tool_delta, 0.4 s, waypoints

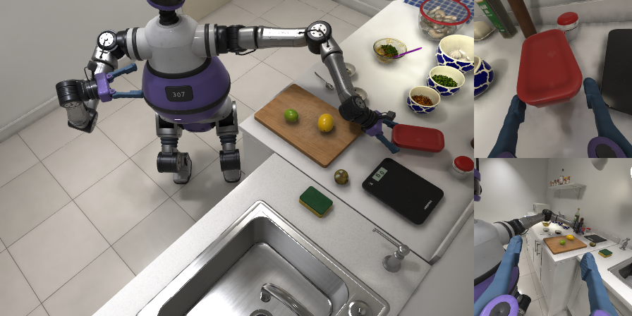R -371 776 877, 95 7 32, 30 16 -94, 100. L 511 1039 811, 80 57 -19, -24 0 -97, 100. Camera 1083, -5 81 58, 100 6 0

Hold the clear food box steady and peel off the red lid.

R500500500 L491500526500500500500
